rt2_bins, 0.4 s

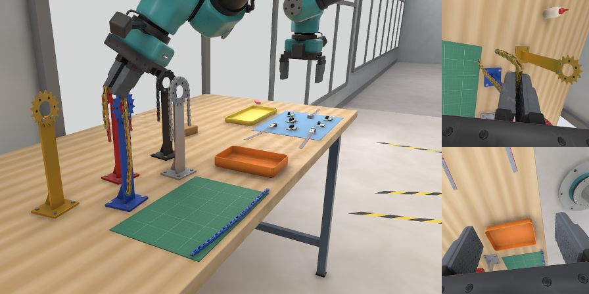R 663 -439 226, 1 -1 -100, -100 1 -1, 94. L 763 167 269, 39 38 -84, 89 6 44, 5. Camera 276 618 377, 50 -81 -32, -85 -53 1

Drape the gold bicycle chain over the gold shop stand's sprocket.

0 128 128 128 128 128 128 1 161 135 154 155 109 111 254
